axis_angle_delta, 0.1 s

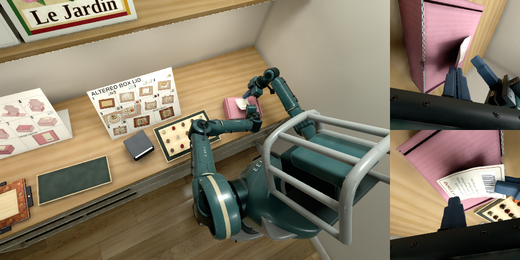R 565 -212 119, 5 35 -93, -92 38 9, 0. L 482 -195 120, 70 -35 -62, 63 -9 77, 0. Base. Camera 61 338 1063, 36 -19 -91, -28 -96 9

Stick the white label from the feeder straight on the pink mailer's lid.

right position: 0.1 0.7 -1.1; rotation: 0.07 -0.89 -0.45 0.1
left position: -0.4 0.0 -1.3; gripper: 0.0
base: 0.0 0.0 0.0
